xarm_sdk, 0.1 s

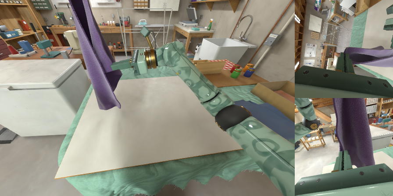R 545 120 1136, 1 98 -20, 100 0 5, 3. L 576 197 1384, 87 -22 -44, -45 0 -89, 4. Base. Head 0 42. Camera 183 0 1301, 74 0 -67, 0 -100 0
right.set_servo_cartesian([545.2, 119.6, 1136.4, 166.1, -78.2, 103.6])
right.set_gripper_position(26)
left.set_servo_cartesian([575.9, 197.3, 1383.9, -116.4, -5.5, -101.3])
left.set_gripper_position(28)
base.move(0.0, 0.0, 0.0)
head.move(-0.1, 41.9)

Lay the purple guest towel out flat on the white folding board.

right.set_servo_cartesian([548.9, 105.8, 1141.4, 165.2, -75.1, 104.4])
right.set_gripper_position(36)
left.set_servo_cartesian([575.8, 198.4, 1382.2, -116.5, -5.5, -101.3])
left.set_gripper_position(0)
